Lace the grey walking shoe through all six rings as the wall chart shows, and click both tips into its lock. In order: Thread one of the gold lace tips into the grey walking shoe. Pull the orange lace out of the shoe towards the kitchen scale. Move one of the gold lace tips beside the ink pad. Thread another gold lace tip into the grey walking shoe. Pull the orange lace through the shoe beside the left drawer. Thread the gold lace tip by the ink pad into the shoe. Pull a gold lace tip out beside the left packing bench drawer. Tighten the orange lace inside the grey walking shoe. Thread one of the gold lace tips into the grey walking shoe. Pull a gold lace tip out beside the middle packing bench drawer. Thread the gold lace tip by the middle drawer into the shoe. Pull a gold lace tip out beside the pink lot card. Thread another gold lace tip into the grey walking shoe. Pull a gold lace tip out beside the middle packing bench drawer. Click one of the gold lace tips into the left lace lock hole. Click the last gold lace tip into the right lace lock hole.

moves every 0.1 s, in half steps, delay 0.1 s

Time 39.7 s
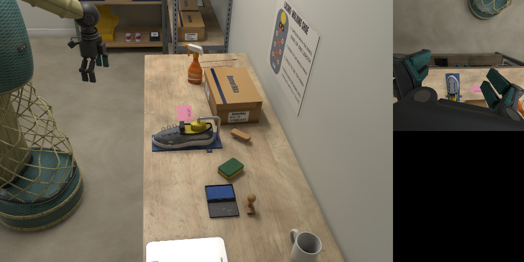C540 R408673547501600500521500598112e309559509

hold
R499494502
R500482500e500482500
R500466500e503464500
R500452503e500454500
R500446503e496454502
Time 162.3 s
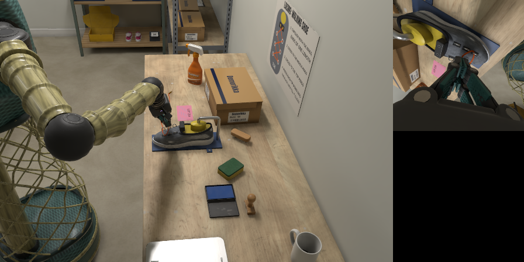C540 R476722539520590538406529480001e426637409

R489500509
hold
hold
hold
hold
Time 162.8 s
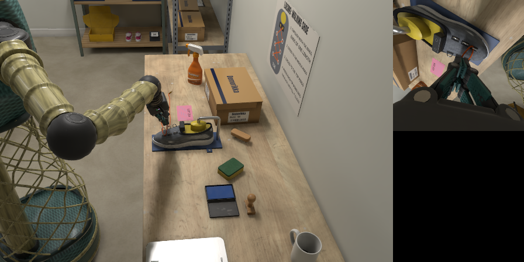C540 R473722541520590538406529480001e427637410

R499502507
R497508513
R492514519
R488520521
R478522513
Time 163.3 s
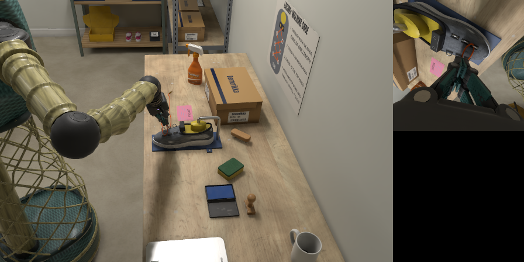C540 R473724543520591537406529480001e429638411

R473522501
R471522494
R472522490
R475522489
R481520489
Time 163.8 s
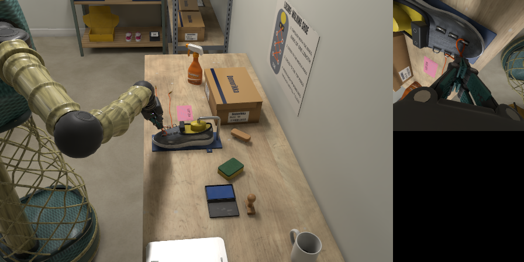C540 R466730544520590538406529480001e430638412

R485514493
R490508497500500500517
R496504499
hold
hold
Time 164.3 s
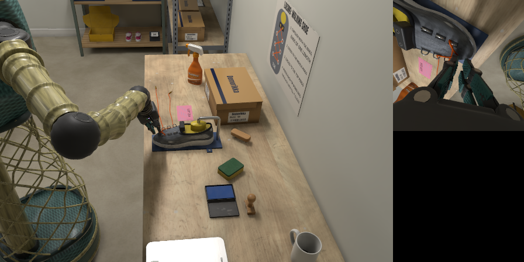C540 R463734542520590538406529480018e429638411

R499498502
R497490503
R496482502
R496470502
R496464502
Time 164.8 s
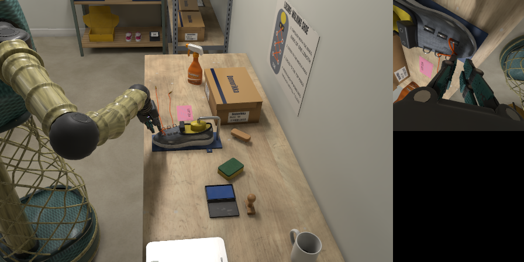C540 R463732542520590538406529480018e428638410

R496468502
R496480502
R499490502
hold
hold
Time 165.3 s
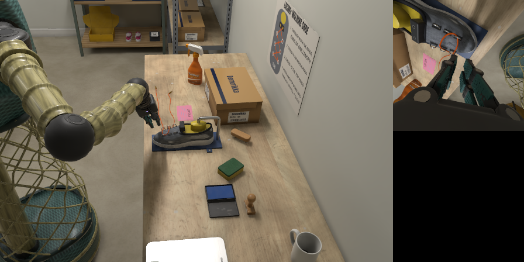C540 R462726542520590538406529480018e426638409

R499500502
R499500504499498502500
R499498517495486503500
R499496533485472506504
R499494554475452508500
R499492572468438513504
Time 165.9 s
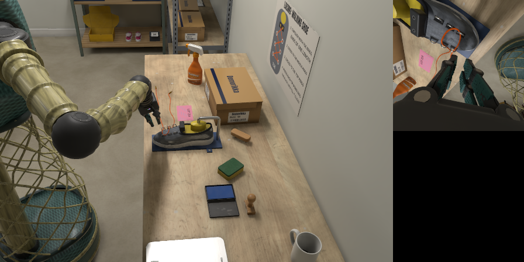C540 R462725546514593535409526469020e431638413

R498494584467430511500
R496494588470424508500e613504636
R494502594476420506500e600510639
R492510603485418503500e586516640
R491516610492414501500
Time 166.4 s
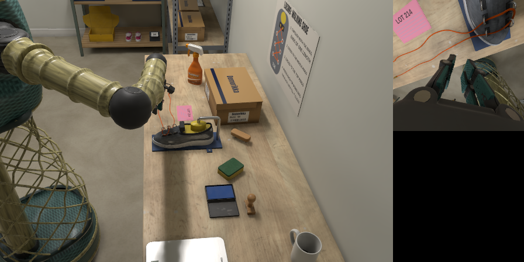C540 R461724567491599509448504415024e460639446

R490522614497414500500
R490522614500414500500
R489520613501414498500e540512636
R490522612503412500500e530514635
R492524613503412500500e522514636
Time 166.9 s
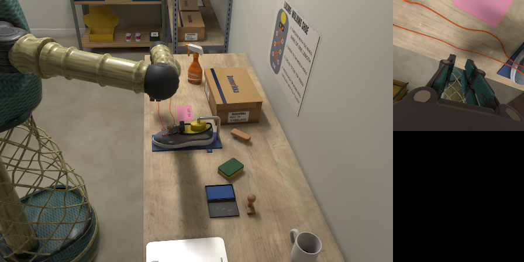C540 R459730598489599497527500404024e476641485

R492522613501414498500e515510632
R490524614501412498500e506514636
R491524610503416500500e499512622
R491528602503424500500e493510614
R494534589501436498500e489516600
